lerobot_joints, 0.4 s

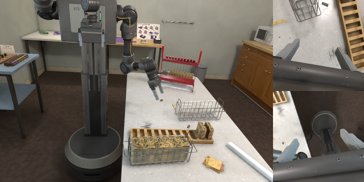R joints 129 -8 -98 120 -57 26 -137, 319 44 492, -1 0 -100, 0 -100 0, 110. L joints -11 -1 41 127 -48 -95 69, 313 477 177, 21 40 -89, 88 -47 -1, 96. Torso joints 896. Base. Camera 1414 193 750, -89 10 -44, 8 99 7
{"right_j1.pos": 129.1, "right_j2.pos": -7.9, "right_j3.pos": -98.5, "right_j4.pos": 120.4, "right_j5.pos": -57.0, "right_j6.pos": 26.0, "right_j7.pos": -136.9, "right_grip.pos": 100, "left_j1.pos": -11.4, "left_j2.pos": -1.0, "left_j3.pos": 41.1, "left_j4.pos": 127.4, "left_j5.pos": -47.6, "left_j6.pos": -94.6, "left_j7.pos": 69.4, "left_grip.pos": 87, "t1.pos": 896.1, "forward.pos": 0.0, "left.pos": 0.0, "turn_left.pos": 0.0}

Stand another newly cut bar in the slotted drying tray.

{"right_j1.pos": 129.2, "right_j2.pos": -7.9, "right_j3.pos": -98.4, "right_j4.pos": 120.7, "right_j5.pos": -57.0, "right_j6.pos": 25.9, "right_j7.pos": -136.7, "right_grip.pos": 100, "left_j1.pos": -11.6, "left_j2.pos": -1.2, "left_j3.pos": 41.3, "left_j4.pos": 127.6, "left_j5.pos": -47.5, "left_j6.pos": -94.4, "left_j7.pos": 69.0, "left_grip.pos": 87, "t1.pos": 896.2, "forward.pos": -80.3, "left.pos": -4.5, "turn_left.pos": 6.7}
